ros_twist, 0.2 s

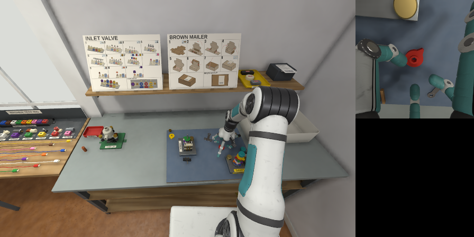R 587 -107 64, -1 1 -100, 71 71 0, 48, tips 0 -32 133, 109 -35 133, 19 26 133, -19 26 133, -112 -36 130. Base. Camera 25 187 857, 71 1 -71, 2 -100 0

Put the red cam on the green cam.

twist: {linear: {x: 0.001, y: -0.012, z: -0.088}, angular: {x: -0.02, y: 0.00, z: 0.13}}
gripper: {position: 0.048}
thumb: {thumb_x: 0.000, thumb_y: 0.000, thumb_z: 0.000}
index: {index_x: 0.000, index_y: 0.000, index_z: 0.000}
middle: {middle_x: 0.000, middle_y: 0.000, middle_z: 0.000}
ring: {ring_x: 0.000, ring_y: 0.000, ring_z: 0.000}
little: {little_x: 0.000, little_y: 0.000, little_z: 0.000}
cmd_vel: {linear: {x: 0.000, y: 0.000}, angular: {z: 0.00}}
